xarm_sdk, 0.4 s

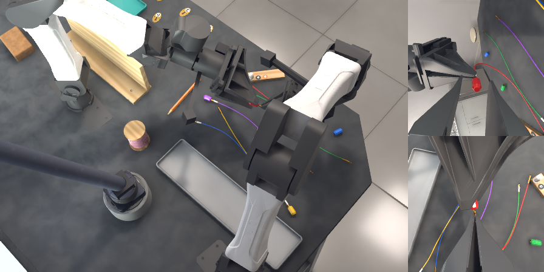R 341 -77 120, -33 48 -81, 84 55 -2, 2. L 321 -50 122, 50 -78 -37, -2 42 -91, 36. Camera -44 -473 1073, 22 40 -89, 77 -64 -9
right.set_servo_cartesian([341.2, -76.9, 120.3, -178.4, -35.6, 122.3])
right.set_gripper_position(24)
left.set_servo_cartesian([321.1, -49.8, 121.7, -112.4, 11.6, -151.9])
left.set_gripper_position(403)

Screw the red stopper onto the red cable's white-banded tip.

right.set_servo_cartesian([341.2, -76.6, 120.7, -178.5, -35.8, 122.3])
right.set_gripper_position(0)
left.set_servo_cartesian([321.3, -49.4, 122.6, -113.1, -16.1, -140.5])
left.set_gripper_position(99)
